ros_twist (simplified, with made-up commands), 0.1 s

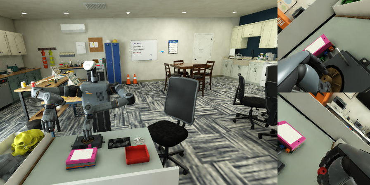R 606 -236 986, 0 -1 -100, 100 -1 0, 16, tips 17 31 123, 25 63 124, 6 64 124, -14 59 121. L 559 -26 861, 1 0 -100, -100 1 -1, 17, tips 17 -30 123, 25 -63 125, 6 -64 124, -14 -59 121. Base. Camera 1587 236 1491, -95 14 -28, 15 99 -4

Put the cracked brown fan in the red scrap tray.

right_twist: {linear: {x: 0.000, y: 0.000, z: 0.000}, angular: {x: 0.00, y: 0.00, z: 0.00}}
right_gripper: {position: 0.001}
right_thumb: {thumb_x: 0.000, thumb_y: 0.000, thumb_z: 0.000}
right_index: {index_x: 0.000, index_y: 0.000, index_z: 0.000}
right_middle: {middle_x: 0.000, middle_y: 0.000, middle_z: 0.000}
right_ring: {ring_x: 0.000, ring_y: 0.000, ring_z: 0.000}
left_twist: {linear: {x: -0.004, y: 0.000, z: 0.111}, angular: {x: 0.00, y: 0.00, z: 0.00}}
left_gripper: {position: 0.002}
left_thumb: {thumb_x: 0.000, thumb_y: 0.000, thumb_z: 0.000}
left_index: {index_x: 0.000, index_y: 0.000, index_z: 0.000}
left_middle: {middle_x: 0.000, middle_y: 0.000, middle_z: 0.000}
left_ring: {ring_x: 0.000, ring_y: 0.000, ring_z: 0.000}
cmd_vel: {linear: {x: 0.000, y: 0.000}, angular: {z: 0.00}}
